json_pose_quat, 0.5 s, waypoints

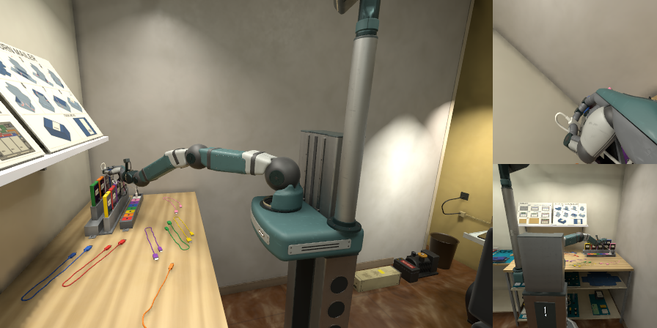R 770 -558 211, 100 -6 0, -6 -100 -1, 0, tips 19 37 105, 20 58 109, 7 45 63. Base. Camera 348 716 501, -22 -95 -20, -97 22 3
{"arm": {"position": [0.770, -0.558, 0.211], "rotation": [0.015, 0.706, -0.025, 0.708], "gripper": 0.000, "thumb": [0.019, 0.037, 0.105], "index": [0.020, 0.058, 0.109], "middle": [0.007, 0.045, 0.063]}, "base": [0.000, 0.000, 0.000]}

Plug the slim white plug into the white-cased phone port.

{"arm": {"position": [0.774, -0.560, 0.202], "rotation": [0.014, 0.707, -0.027, 0.707], "thumb": [0.020, 0.051, 0.097], "index": [0.021, 0.043, 0.099]}}
